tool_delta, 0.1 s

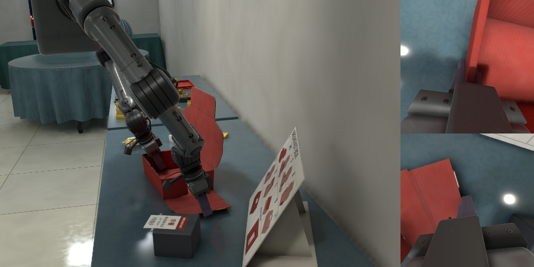R -9 674 1323, 28 96 2, 27 -6 -96, 0. L -190 673 1738, 37 92 15, 36 0 -93, 13. Base. Camera 1479, -1 30 95, 100 4 0

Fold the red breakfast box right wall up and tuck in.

R500496494503500500500 L499500509500503499491 B500500500
